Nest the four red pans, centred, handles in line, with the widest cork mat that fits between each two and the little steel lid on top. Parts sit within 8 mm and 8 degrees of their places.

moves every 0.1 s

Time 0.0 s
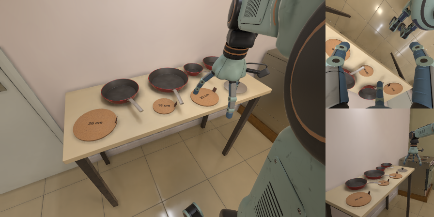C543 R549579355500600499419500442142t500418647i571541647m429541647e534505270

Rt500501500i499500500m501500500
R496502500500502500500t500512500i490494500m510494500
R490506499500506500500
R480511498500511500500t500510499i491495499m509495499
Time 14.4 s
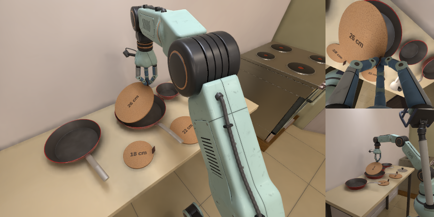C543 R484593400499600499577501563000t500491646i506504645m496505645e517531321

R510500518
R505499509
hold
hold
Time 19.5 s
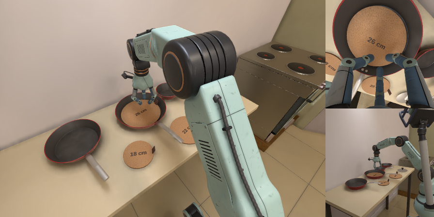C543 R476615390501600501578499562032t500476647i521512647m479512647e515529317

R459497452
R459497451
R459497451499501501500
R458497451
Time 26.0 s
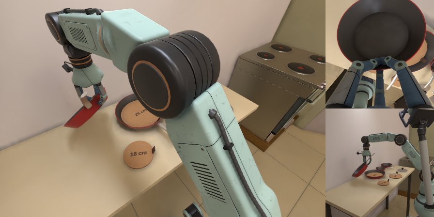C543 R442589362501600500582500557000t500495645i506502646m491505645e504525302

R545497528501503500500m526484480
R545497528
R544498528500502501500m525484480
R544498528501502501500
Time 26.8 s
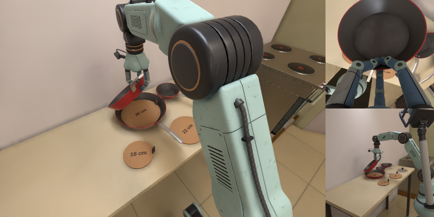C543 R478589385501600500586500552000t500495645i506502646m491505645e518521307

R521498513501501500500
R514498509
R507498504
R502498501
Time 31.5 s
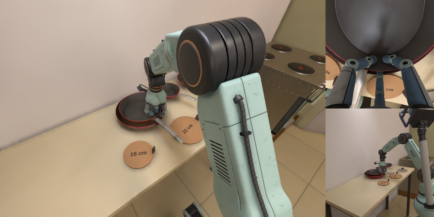C543 R493627382499600500588501547018t500484646i514508647m484509647e521523311

R508489495m501500500
R507493496
R506496496m502499500
R504495498m501499500
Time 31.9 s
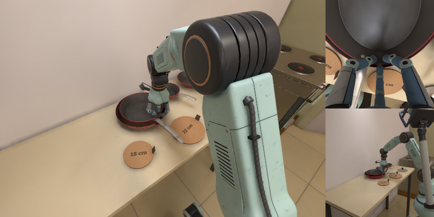C543 R496624380499600500588501547018t500483646i515507647m485509647e523520308

R501491500
R500487500i499502499
R501484500i499500500
R509483500500498500500
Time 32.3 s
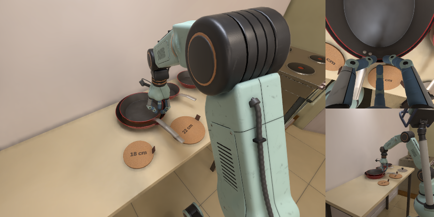C543 R497618381499600500588501547017t500483646i514509647m486508647e524519306

R519485501500496500500
R533489502500494500500
R543493503500491499500
R550496503500490499500
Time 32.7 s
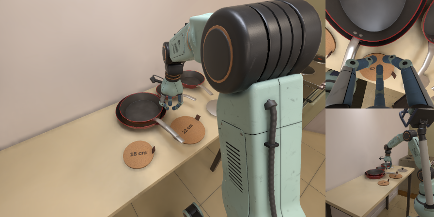C543 R512614382499600500582501557017t500483646i514508647m486508647e528516304

R552497503500490499500
R553497503500490499500
R552497503500490499500
R546498503500491499500
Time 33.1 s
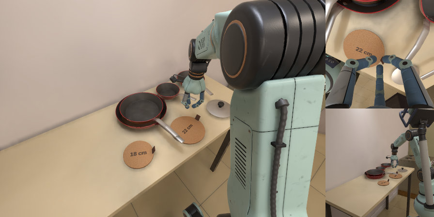C543 R534613383499600500573501568017t500483646i514508647m486508647e534515303

R538499502500492498500
R527499502500494498500
R518499501500496499500
R509499501
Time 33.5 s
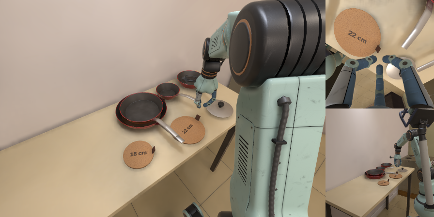C543 R545612383500600500568500574017t500483646i514508647m486508647e537515304

R503500500
R500500500
hold
hold
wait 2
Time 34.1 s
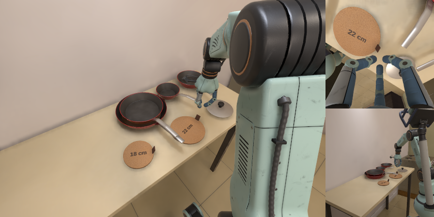C543 R545612383500600500568500574017t500483646i514508647m486508647e537515304

R500507501t500495500i505503500m496502500
R501516501
R500526500500501500500i504502500m496502500
R499532499
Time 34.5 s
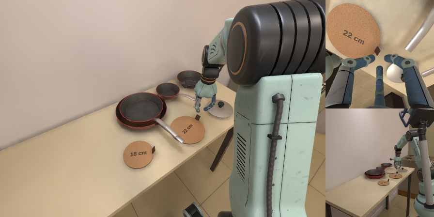C543 R545620384500600500568500573026t500479646i518511647m482510647e537516307

R498531498
R498526498
R498520498
R498514498
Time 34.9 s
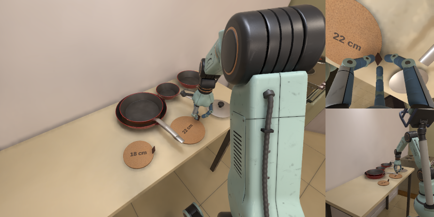C543 R545631383500600500568500573027t500478646i518511647m481511647e537519311

R499508499
hold
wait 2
Rt500505500i495497500m505497500
hold
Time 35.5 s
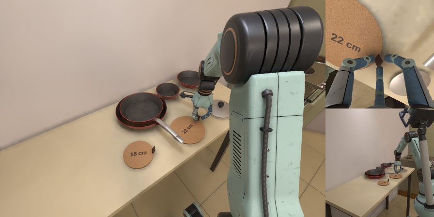C543 R544632383500600500568500573025t500479646i518510647m482510647e537519312

Ri495497500m505497500
Rt500505500i495497499m505497499
Ri495497499m505497499
Rt500505500i495497500m505497500
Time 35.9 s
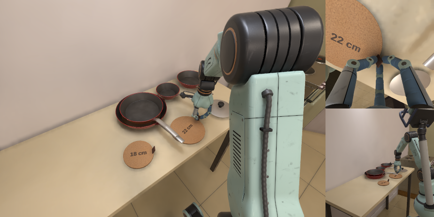C543 R544632383500600500568500573011t500486646i511507646m488507646e537519312

Rt500505500i496498500m504498500
Rt500499500i496497500m505498500
Rt500499500i495497500m505497500
Ri495496499m505496499
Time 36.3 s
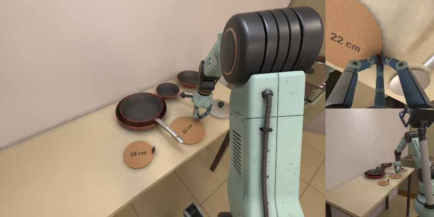C543 R544632383500600500568500573006t500486647i508505647m492505647e537519312

Rt500511496i489493493m510493493
Rt500520490i479488483m521488483
Rt500526484i472484474m528484474
hold
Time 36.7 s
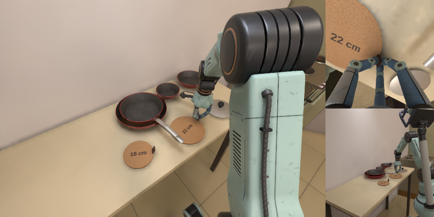C543 R544632383500600500568500573000t500490646i505504646m495504646e537519312

R502498501t500524485
R505493502501501500500
R506487503
R504481501
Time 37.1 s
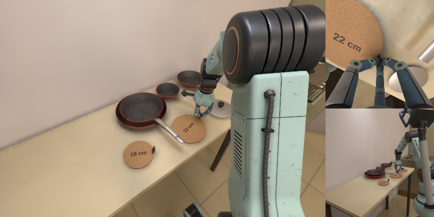C543 R546629383500600500569500573000t500490646i505504646m495504646e538518311

R499475497
R493468492i473484476m527484476
R490460490
R489451492
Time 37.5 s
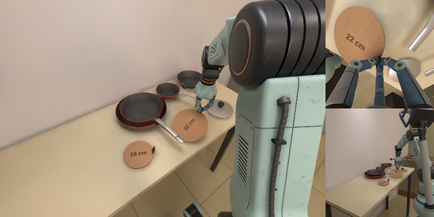C543 R544615381500600501569500573000t500490646i505503645m495503645e537514302

R486446497m527485477
R482444504499501500500
R473450511
R462459516499502500500
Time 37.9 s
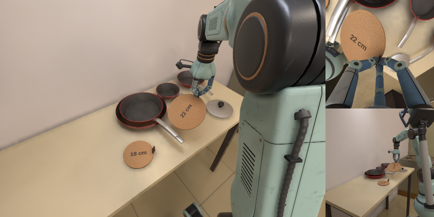C543 R536592382500600501570499572000t500489646i505502645m495503645e535512296

R454471520500503500500
R449482523500503501500
R446491524500503501500
R444497524500503501500
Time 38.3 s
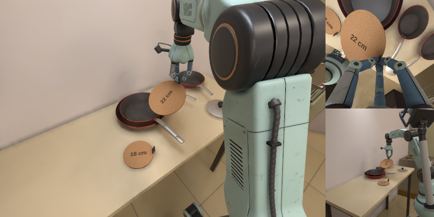C543 R514583391501600500573499569000t500489646i505502645m495503645e530517305

R444502524500503501500
R446506523500503501500
R452513521500502501500
R461520517500502501500
